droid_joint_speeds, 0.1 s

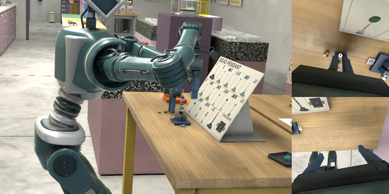R joints 116 78 -89 131 -67 107 -123, 297 -301 1054, 0 -1 -100, 0 -100 1, 110. L joints 87 35 -98 101 -94 82 -123, 450 127 864, 0 0 -100, -17 -99 0, 13. Torso joints 357. Base. Camera -395 -1645 1383, 36 90 -23, 93 -36 6

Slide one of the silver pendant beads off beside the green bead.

[0.00, 0.00, 0.00, 0.00, 0.00, 0.00, 0.00, 0.00, 0.00, 0.00, 0.00, 0.00, 0.00, 0.00, 0.00, 0.79, 0.000, 0.000, 0.000, 0.00]
